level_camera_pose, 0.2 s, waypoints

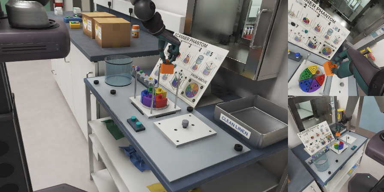R 117 304 966, 4 100 3, 94 -4 35, 7, tips 15 34 124, 24 56 126, 7 56 125, -10 43 56, -22 42 51. Base. Camera 1317, 3 44 90, 100 -6 0
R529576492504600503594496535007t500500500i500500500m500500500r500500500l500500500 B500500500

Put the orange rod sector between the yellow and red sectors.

R530590494506600500600494506000t502511497i498493498m500495498r500499500
